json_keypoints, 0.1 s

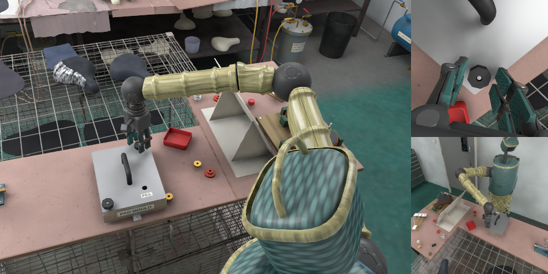R 811 16 956, 0 0 -100, 94 34 0, 46. Base. Camera -99 324 1906, 61 -39 -69, -48 -87 7
{"arm": {"points": [811.2, 16.4, 1076.0, 779.9, 4.9, 956.0, 842.1, 27.7, 955.9]}, "base": [0.0, 0.0, 0.000]}

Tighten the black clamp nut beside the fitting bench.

{"arm": {"points": [811.0, 17.1, 1075.7, 787.9, -6.9, 955.8, 833.8, 40.9, 955.6]}}
